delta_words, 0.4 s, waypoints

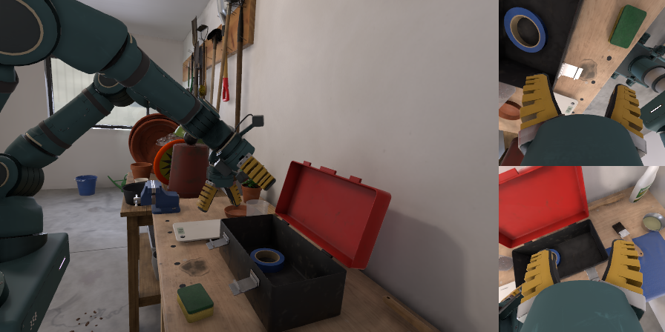R 44 143 613, 76 64 10, 13 0 -99, 71. L -69 265 751, 0 100 0, -79 0 -61, 76. Camera 486, 1 19 98, 100 -6 0

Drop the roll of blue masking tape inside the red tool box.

done
